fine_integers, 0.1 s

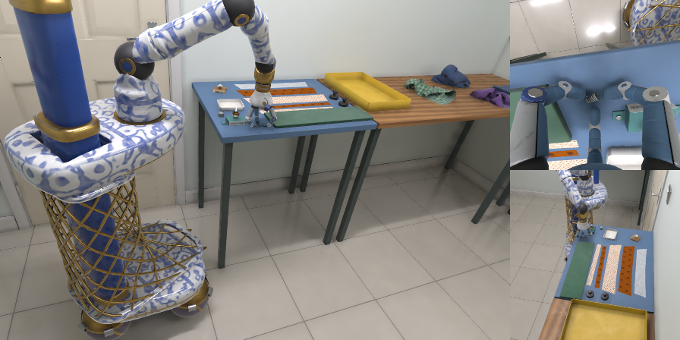R 481 -176 807, 0 0 -100, -34 94 0, 31, tips 0 -24 132, 20 12 133, -20 11 133. Base. Camera -520 -862 1404, 69 47 -56, 61 -79 10
48110,-17614,80699,5480,-30881,64,3059,0,-2357,13199,2001,1168,13251,-2017,1135,13274,0,0,0

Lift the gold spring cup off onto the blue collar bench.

48116,-17622,82574,5467,-30886,54,3110,0,-2348,13298,2033,1167,13245,-2085,1125,13272,16,4,0
